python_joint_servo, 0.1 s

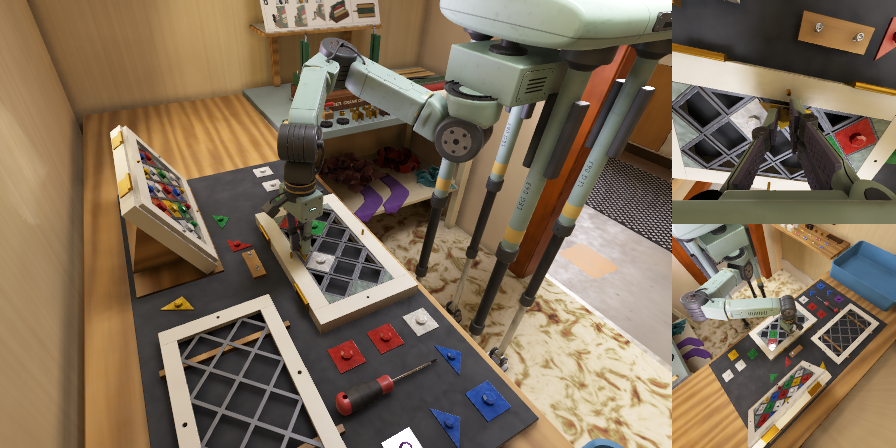R joints 61 108 -91 120 -75 81 46, 645 -1 70, 0 0 -100, 19 -98 0, 13. Torso joints 618. Base. Camera 887 592 622, -38 -69 -61, -89 46 3
arm.servo_j([1.063, 1.879, -1.588, 2.087, -1.307, 1.408, 0.808])
arm.gripper.move(0.013)
torso.move(0.618)
base.move(0.000, 0.000, 0.000)

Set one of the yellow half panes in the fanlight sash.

arm.servo_j([1.063, 1.875, -1.592, 2.085, -1.312, 1.404, 0.807])
arm.gripper.move(0.000)
